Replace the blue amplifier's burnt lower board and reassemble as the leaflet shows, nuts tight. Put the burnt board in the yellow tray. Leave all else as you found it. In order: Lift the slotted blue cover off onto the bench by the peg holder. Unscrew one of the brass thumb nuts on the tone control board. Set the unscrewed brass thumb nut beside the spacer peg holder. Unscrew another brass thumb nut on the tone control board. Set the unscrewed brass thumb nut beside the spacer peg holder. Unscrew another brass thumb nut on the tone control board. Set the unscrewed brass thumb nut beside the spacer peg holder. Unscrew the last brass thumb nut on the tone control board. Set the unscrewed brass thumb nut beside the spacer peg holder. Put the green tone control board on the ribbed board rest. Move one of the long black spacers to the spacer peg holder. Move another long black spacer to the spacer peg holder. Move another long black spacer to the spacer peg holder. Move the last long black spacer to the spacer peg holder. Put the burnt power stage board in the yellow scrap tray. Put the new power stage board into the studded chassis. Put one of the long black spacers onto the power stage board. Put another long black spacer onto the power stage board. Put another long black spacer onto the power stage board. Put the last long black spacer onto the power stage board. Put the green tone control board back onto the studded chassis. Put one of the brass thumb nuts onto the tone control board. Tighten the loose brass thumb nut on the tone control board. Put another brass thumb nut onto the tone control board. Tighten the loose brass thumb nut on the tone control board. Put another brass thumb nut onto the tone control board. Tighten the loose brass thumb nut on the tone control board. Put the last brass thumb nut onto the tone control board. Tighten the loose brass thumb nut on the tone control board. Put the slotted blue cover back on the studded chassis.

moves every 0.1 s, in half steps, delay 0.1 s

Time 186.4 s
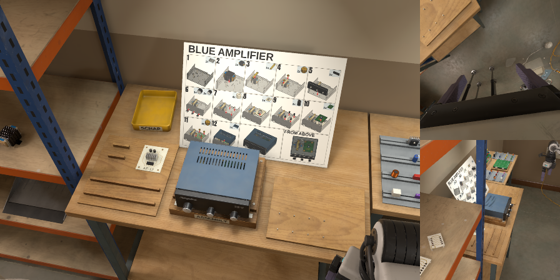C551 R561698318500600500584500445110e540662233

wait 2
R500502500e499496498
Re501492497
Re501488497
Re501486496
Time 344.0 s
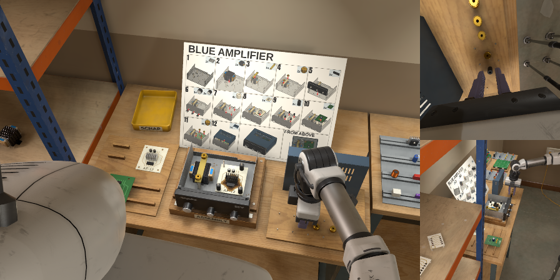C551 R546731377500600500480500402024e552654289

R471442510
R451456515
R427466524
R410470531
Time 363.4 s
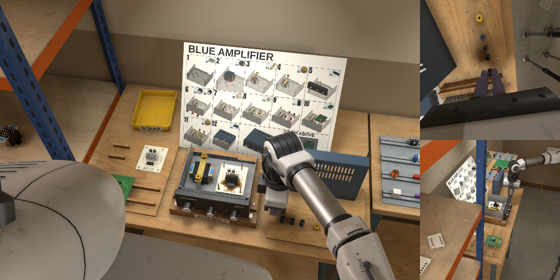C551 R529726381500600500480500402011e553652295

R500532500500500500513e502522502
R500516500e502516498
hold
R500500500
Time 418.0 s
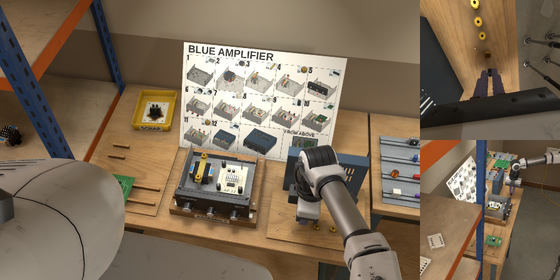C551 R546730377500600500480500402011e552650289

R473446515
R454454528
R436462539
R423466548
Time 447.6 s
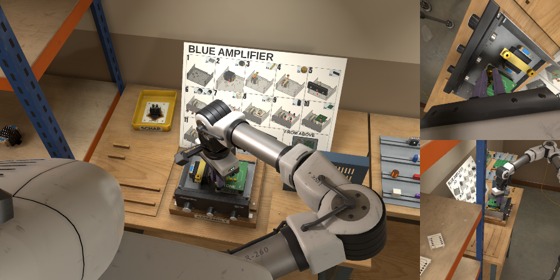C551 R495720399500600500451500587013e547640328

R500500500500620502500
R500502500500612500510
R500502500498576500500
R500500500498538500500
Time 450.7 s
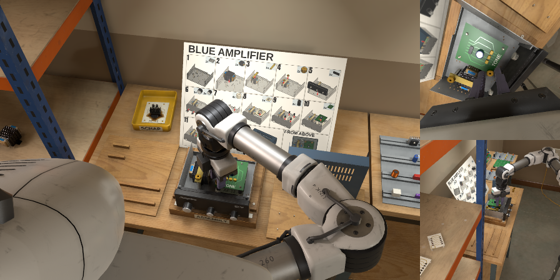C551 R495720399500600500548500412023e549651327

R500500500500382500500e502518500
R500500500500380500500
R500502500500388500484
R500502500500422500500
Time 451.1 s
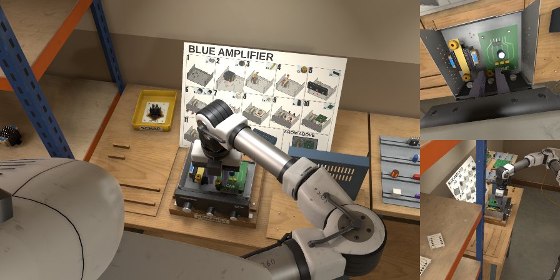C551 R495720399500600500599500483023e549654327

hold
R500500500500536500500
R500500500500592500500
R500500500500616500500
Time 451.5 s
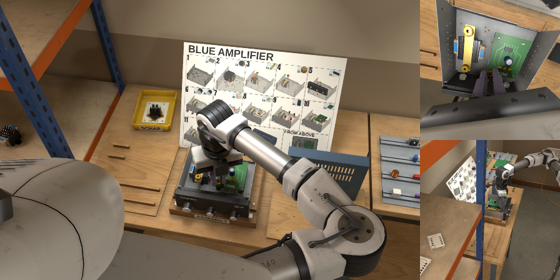C551 R495720399500600500597500525014e549655327

R500500500500620500500
R500500500500620500500
R500500500500620500500
R500500500500618500500
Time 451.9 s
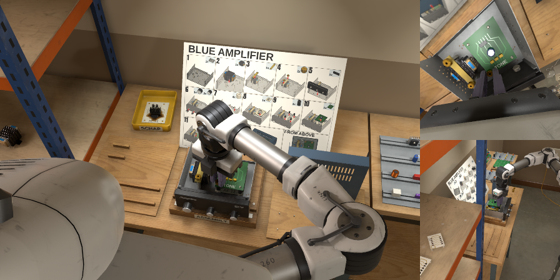C551 R495720399500600500575500434013e549652327

R500500500500618502500
R500500500500620502500e500498498
R500500500500620500500
R500500500498620500500
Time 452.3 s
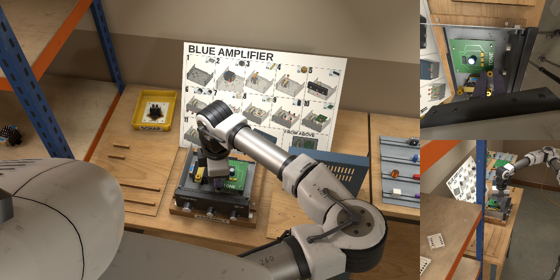C551 R495720399500600500496500400013e549650327

R500500500498620502500
R500500500500618500500
R500500500500618500500
R500500500500620500500
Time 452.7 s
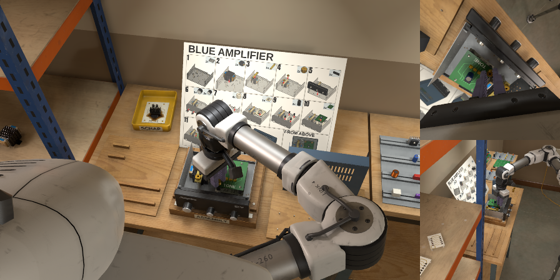C551 R495720399500600500426500433013e548647328

R500500500500620500500
R500500500500620500500e498492502
R500500500500620502500
R500500500500618502500
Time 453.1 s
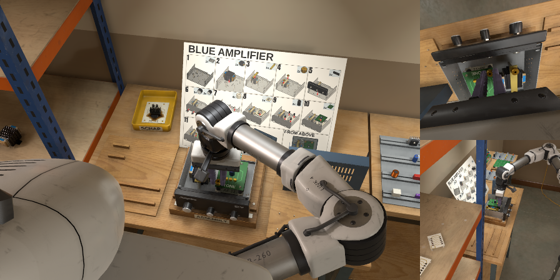C551 R495720399500600500404500527013e548644328

R500500500500618500500
R500500500500620500500
R500500500500620500500
R500500500500620502500
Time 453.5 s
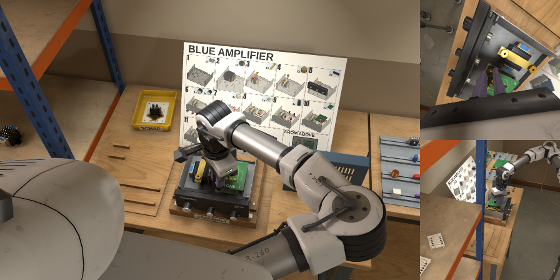C551 R495720399500600500451500587013e547641328

R500500500500612502510
R500500500498576500509
hold
R500500500500464500500
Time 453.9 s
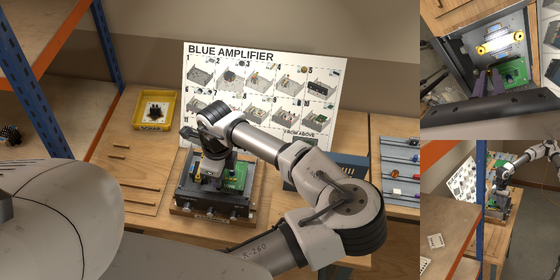C551 R495720399500600500532500595013e546637329

R500500500502410500500
R500500500500386500500e508528498
R500500500500380500500
R500500500500380500500
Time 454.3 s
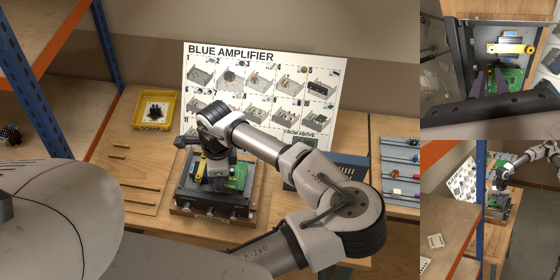C551 R495720399500600500495500600022e547640328

R500500500500380500500
R500500500502380500500
R500500500502382500500
R500500500500382498500
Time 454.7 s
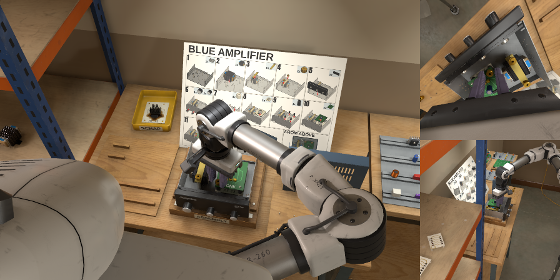C551 R495720399500600500413500549022e548644328

R500500500500380498500
R500500500500380500500
R500500500500382500500
R500500500500382500500
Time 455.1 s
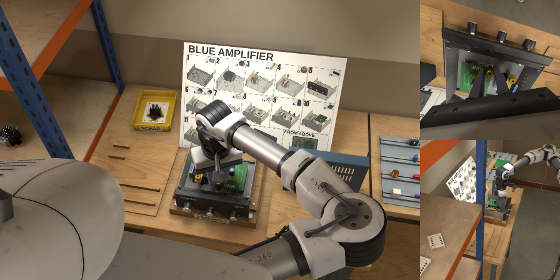C551 R495720399500600500408500462022e548647328

R500500500500380500500
R500500500500380500500e504522498
R500500500500380500500
R500500500500380500500
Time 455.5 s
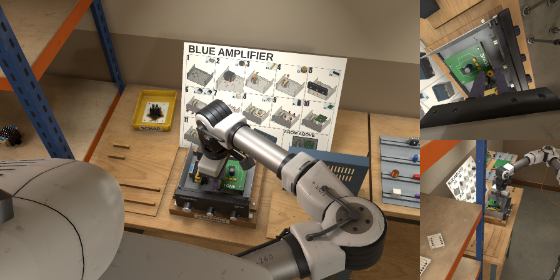C551 R495720399500600500472500404022e549650328

R502500500500382500500
R500500500500382500500
R500500500500380500500
R500500500500380500500
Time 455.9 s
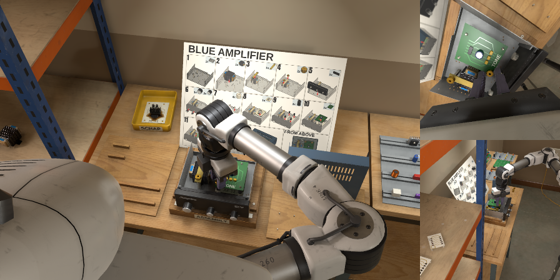C551 R495720399500600500558500418022e549652328

R500500500500382500500
R500500500500382500500
R500500500500388500485
R500500500500422500500
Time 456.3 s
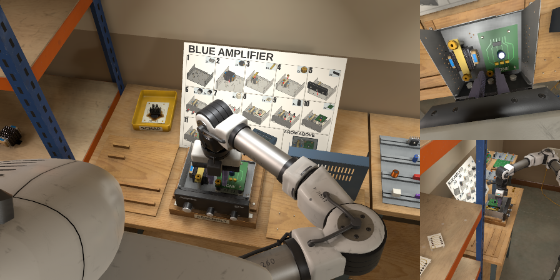C551 R495720399500600500600500494022e549654328

R500500500500462500500
R500500500500486500500
hold
hold
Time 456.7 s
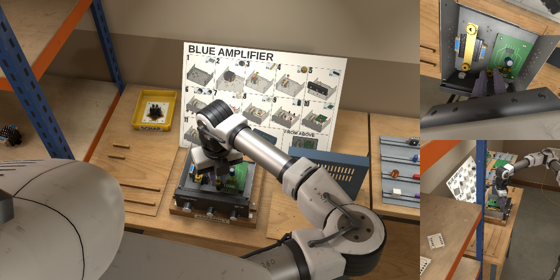C551 R495720399500600500595500532014e549654328

hold
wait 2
R500500500500550500500
R500500500500600500500
R500500500500618500500e500500500
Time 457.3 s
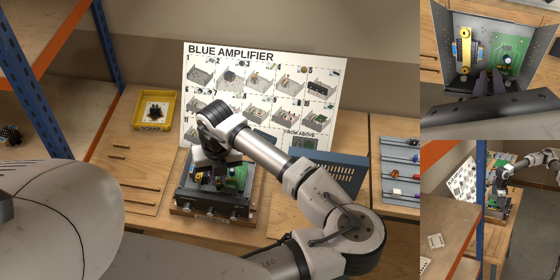C551 R495720399500600500600500507014e549654328

R500500500500618500500
R500500500500618500500
R500500500500620500500
R500500500500620500500
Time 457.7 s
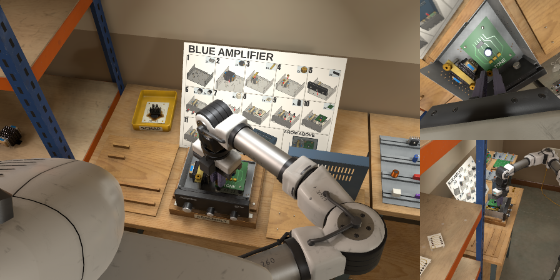C551 R495720399500600500568500427014e549653328

R500500500500620500500
R500500500500620502500
R500500500500618502500
R500500500500618500500
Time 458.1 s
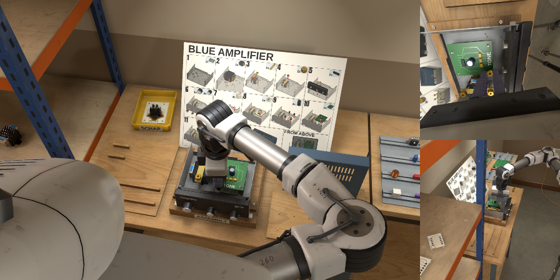C551 R495720399500600500496500400014e549650328

R500500500500620500500
R500500500500620500500
R500500500500620500500e498494502
R500500500498618500500
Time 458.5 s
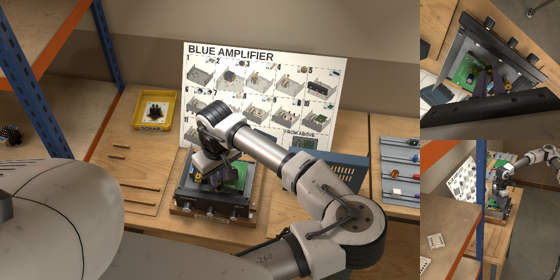C551 R495720399500600500419500441014e548647328

R500500500500618502500
R500500500500620502500
R500500500500620500500
R500500500498620500500
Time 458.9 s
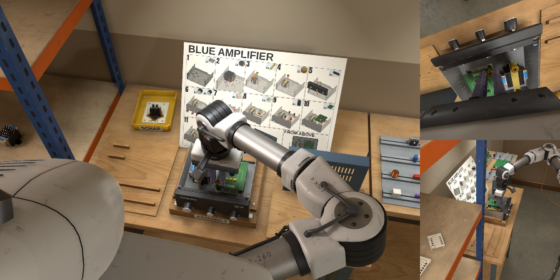C551 R495720399500600500407500537014e548645328

R500500500500620500500
R500500500500618500500
R500500500500618500500e496488502
R500500500500620502500
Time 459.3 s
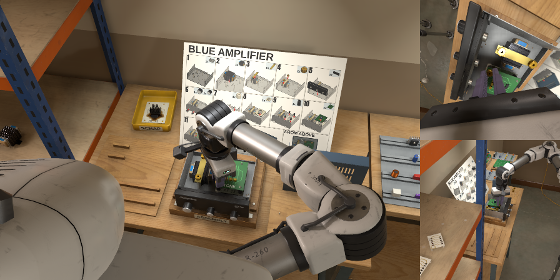C551 R495720399500600500471500596014e547641328

R500500500500612502510
R500500500500578500509
hold
R500500500500464500500
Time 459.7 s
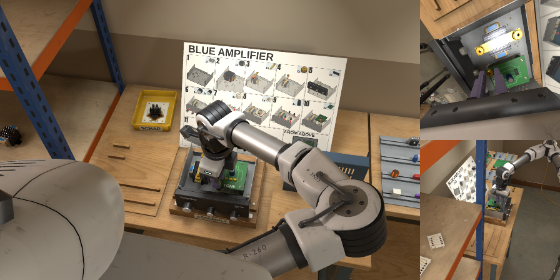C551 R495720399500600500538500593024e546638328

R500500500500408500500
R500500500500384500500
R500500500500380500500
R500500500500380498500
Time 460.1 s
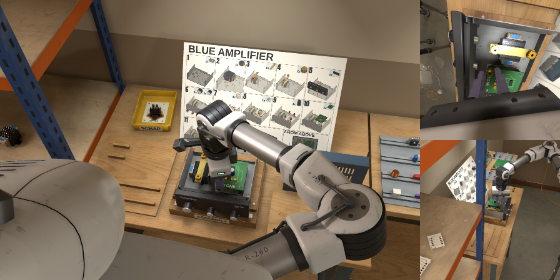C551 R495720399500600500484500599023e547640328

R500502500500382498500
R500500500500382500500
R500500500500380500500
R500500500502380500500e506524496
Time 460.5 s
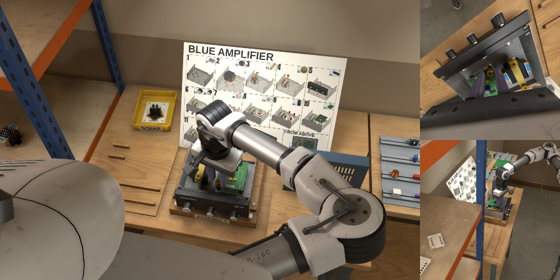C551 R495720399500600500408500539023e547643328

R500500500500380500500
R500500500500382500500
R500500502500382500500
R500500500500380500500
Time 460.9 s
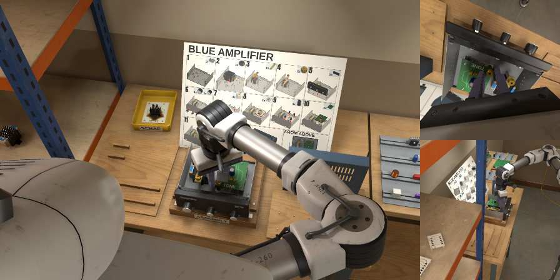C551 R495720399500600500412500452023e548647328

R500500500500380500500
R500500500502380500500
R500500500502382500500
R500500500500382500500
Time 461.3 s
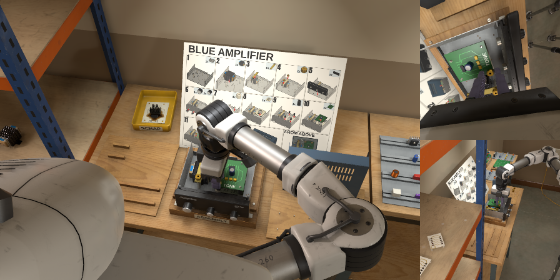C551 R495720399500600500483500401023e549650328

R500500500500380498500
R500500500500380498500e502516500
R500500500500380500500
R500500500500382500500
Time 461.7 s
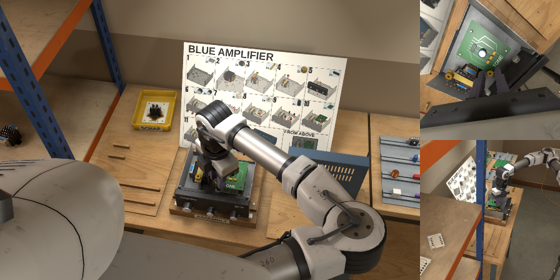C551 R495720399500600500567500425023e549652328

R500500500500382500500
R500500500500380500500
R500500500500388498484
R500502500500424498500
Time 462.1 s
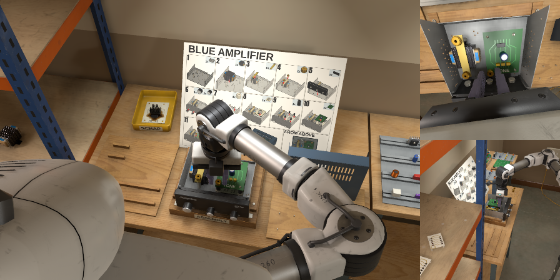C551 R495720399500600500600500495023e549654327

hold
R500500500500536500500
R500500500500590502500
R500500500500614502500
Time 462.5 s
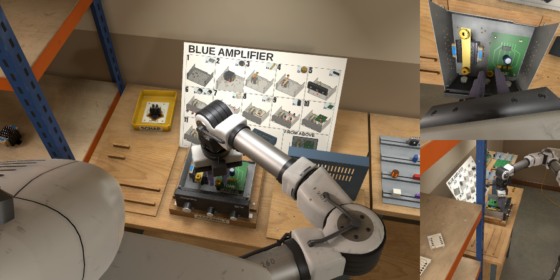C551 R495720399500600500600500506023e549654328

R502500500500618500500
R500500500500620500500e500496500
R500500500500620500500
R500500500500618502500
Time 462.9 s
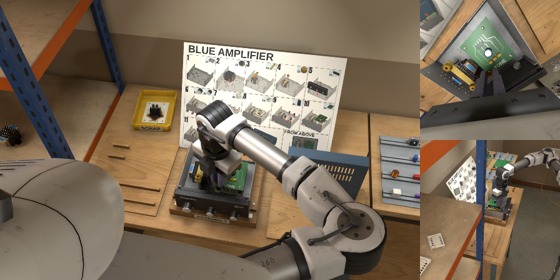C551 R495720399500600500576500434013e549653327

R500500500500618502500
R500500500500620500500
R500500500500620500500
R500500500500620500500
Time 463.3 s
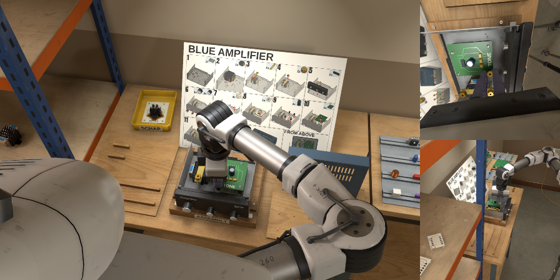C551 R495720399500600500485500401013e549651327

R500500500500620502500
R500500502500620502500
R500500502500618500500e498492502
R500500502500618500500
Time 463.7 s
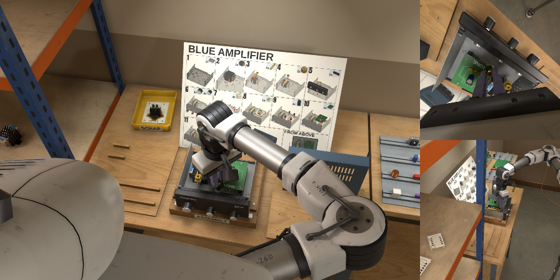C551 R495720399500600500413500451013e549648327

R500500502500620500500
R500500502500620500500
R500500502500620502500
R500500502500620502500
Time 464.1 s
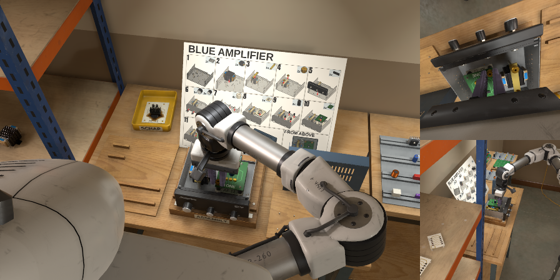C551 R495720399500600500407500537013e548645328

R500500502500620500500
R500500502500620500500e496488504
R502500500500614500500
R500500500500460500500
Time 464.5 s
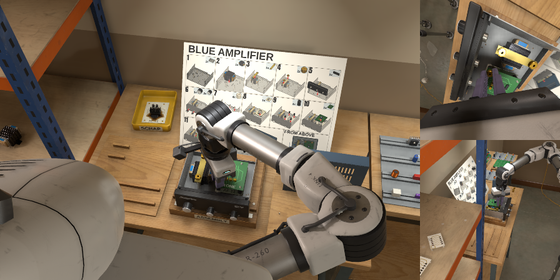C551 R495720399500600500470500596013e547642328

hold
hold
hold
hold
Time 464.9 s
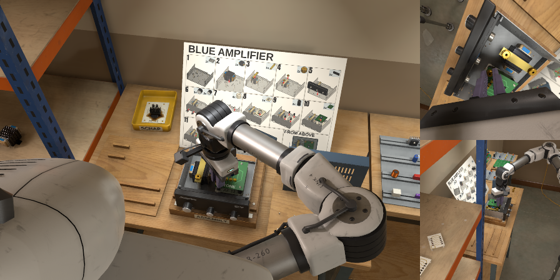C551 R495720399500600500445500584013e547642328

R500500500500540500500
R500500500500582500500
R500500500500598500500
R500500500500600500500
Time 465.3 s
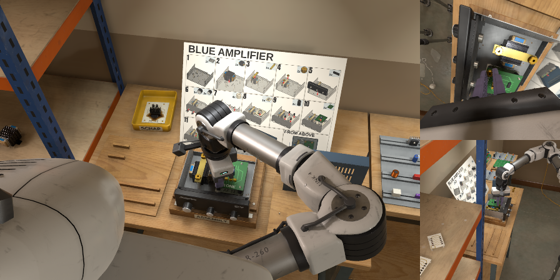C551 R495720399500600500472500596013e547641328

R500500500500602500500
R500500500500596502511
R500500500500568502500
R500500498500536500500
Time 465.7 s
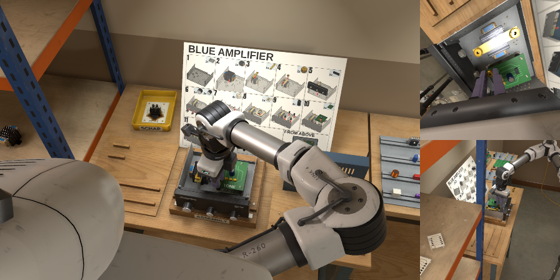C551 R495720399500600500543500590014e546637329

R500500498500514500500
R500500500
hold
hold
hold
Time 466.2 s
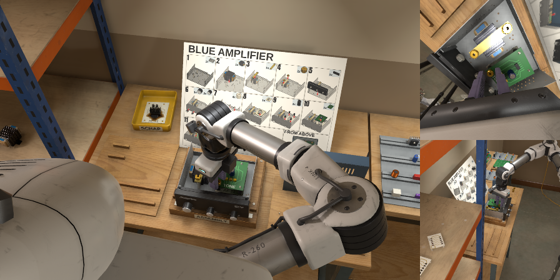C551 R495720399500600500557500582024e545636329

hold
R500494500
R500486500
R500478500
R502472500500498500500
R508470496500488500500
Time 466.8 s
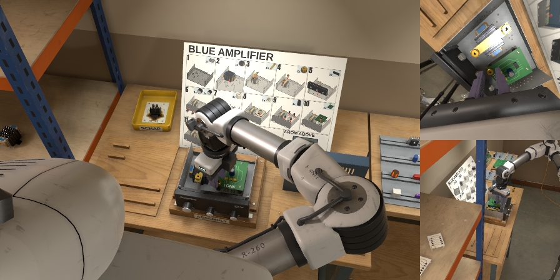C551 R495718399500600500557500582024e545635328

R521470491500472500503
R541478482500442500500
R557490475500416500500
R566496472500404498500
